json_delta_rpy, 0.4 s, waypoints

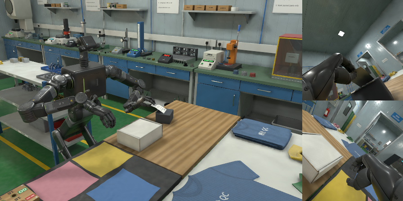R 512 -202 987, 33 12 -94, 88 33 35, 30, tips 15 25 124, 21 69 125, 4 69 126, -13 70 121, -28 72 109. L 419 301 941, 91 36 -21, -20 -8 -98, 0, tips 15 -42 124, 21 -53 125, 4 -53 125, -12 -48 121, -28 -50 109. Base. Camera 1551 -1046 1659, -61 71 -36, 76 65 1

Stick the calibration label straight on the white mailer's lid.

{"right": {"position": {"x": 0.8, "y": 0.9, "z": 0.1}, "rotation": {"roll": 0.1, "pitch": 0.2, "yaw": 0.3}, "grip": 0.30, "thumb": {"thumb_x": 0.0, "thumb_y": 1.9, "thumb_z": 0.0}, "index": {"index_x": 0.0, "index_y": -2.5, "index_z": 0.0}, "middle": {"middle_x": 0.0, "middle_y": -2.5, "middle_z": 0.0}, "ring": {"ring_x": 0.0, "ring_y": -2.0, "ring_z": 0.0}, "little": {"little_x": 0.0, "little_y": -2.4, "little_z": 0.0}}, "left": {"position": {"x": 0.1, "y": -0.5, "z": 4.5}, "rotation": {"roll": 0.0, "pitch": -0.1, "yaw": 0.0}, "thumb": {"thumb_x": 1.9, "thumb_y": -11.0, "thumb_z": -4.0}, "index": {"index_x": -0.5, "index_y": 6.8, "index_z": -2.1}, "middle": {"middle_x": 0.2, "middle_y": 2.8, "middle_z": -1.3}, "ring": {"ring_x": 0.1, "ring_y": 0.2, "ring_z": -0.1}, "little": {"little_x": 0.2, "little_y": -0.5, "little_z": -0.1}}, "base": {"forward": 0.1, "left": 0.0, "turn_left": 0.0}}
